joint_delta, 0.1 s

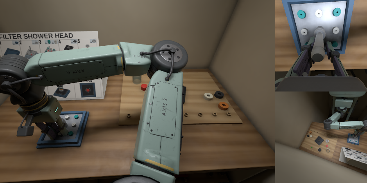R joints 22 108 -75 125 -67 91 -72, 491 259 44, 0 0 -100, -5 -100 0, 24. Torso joints 589. Base. Head -3 43. Camera 238 -4 464, 72 -4 -69, -5 -100 0

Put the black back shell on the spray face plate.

R502507515493514510496500
